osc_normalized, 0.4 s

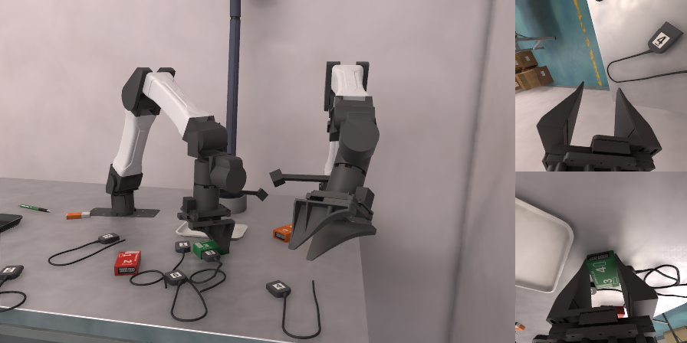R 298 19 19, 4 -5 -100, 85 53 0, 45. L 549 189 122, 52 -28 -80, -61 53 -59, 56. Camera 1211 153 411, -97 -6 -24, -6 100 1

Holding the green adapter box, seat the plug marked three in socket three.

[0.002, -0.003, -0.008, -0.013, -0.009, -0.001, -0.61, -0.020, -0.025, -0.034, 0.064, 0.081, -0.038, -0.49]
